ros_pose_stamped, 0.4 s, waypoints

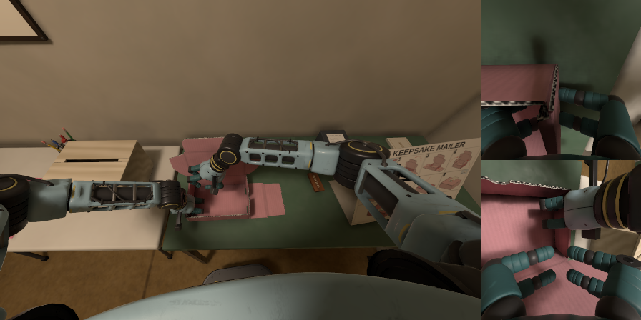R 438 87 127, 3 52 -85, 7 85 52, 14, tips 19 -15 109, 19 15 109, -19 15 109, -19 -15 109. L 398 156 10, 17 -3 -99, 11 99 -1, 3, tips 19 2 105, 19 -17 108, -19 -16 106, -19 3 104. Base. Head -8 55. Camera 125 -9 702, 57 -8 -82, -14 -99 0
right_pose: {position: {x: 0.4383, y: 0.0873, z: 0.1269}, orientation: {x: 0.036, y: 0.962, z: 0.271, w: 0.007}}
right_gripper: {position: 0.0142}
right_thumb: {thumb_x: 0.0186, thumb_y: -0.0154, thumb_z: 0.1094}
right_index: {index_x: 0.0186, index_y: 0.0150, index_z: 0.1088}
right_middle: {middle_x: -0.0186, middle_y: 0.0150, middle_z: 0.1091}
right_ring: {ring_x: -0.0186, ring_y: -0.0147, ring_z: 0.1088}
left_pose: {position: {x: 0.3977, y: 0.1561, z: 0.0095}, orientation: {x: 0.055, y: 0.995, z: -0.009, w: 0.086}}
left_gripper: {position: 0.0032}
left_thumb: {thumb_x: 0.0185, thumb_y: 0.0023, thumb_z: 0.1050}
left_index: {index_x: 0.0186, index_y: -0.0171, index_z: 0.1080}
left_middle: {middle_x: -0.0186, middle_y: -0.0160, middle_z: 0.1062}
left_ring: {ring_x: -0.0186, ring_y: 0.0030, ring_z: 0.1042}
base: {forward: 0.0000, left: 0.0000, turn_left: 0.000}
head: {pan: -0.137, tilt: 0.960}

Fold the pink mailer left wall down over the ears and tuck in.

right_pose: {position: {x: 0.4427, y: 0.1048, z: 0.1244}, orientation: {x: 0.035, y: 0.954, z: 0.298, w: 0.008}}
right_gripper: {position: 0.0145}
right_thumb: {thumb_x: 0.0186, thumb_y: -0.0155, thumb_z: 0.1095}
right_index: {index_x: 0.0186, index_y: 0.0153, index_z: 0.1090}
right_middle: {middle_x: -0.0186, middle_y: 0.0155, middle_z: 0.1092}
right_ring: {ring_x: -0.0186, ring_y: -0.0150, ring_z: 0.1089}
left_pose: {position: {x: 0.3978, y: 0.1566, z: 0.0079}, orientation: {x: 0.056, y: 0.995, z: -0.006, w: 0.087}}
left_gripper: {position: 0.0000}
left_thumb: {thumb_x: 0.0185, thumb_y: -0.0033, thumb_z: 0.1008}
left_index: {index_x: 0.0186, index_y: -0.0063, index_z: 0.1036}
left_middle: {middle_x: -0.0186, middle_y: -0.0029, middle_z: 0.0962}
left_ring: {ring_x: -0.0186, ring_y: -0.0100, ring_z: 0.0903}
head: {pan: -0.136, tilt: 0.960}
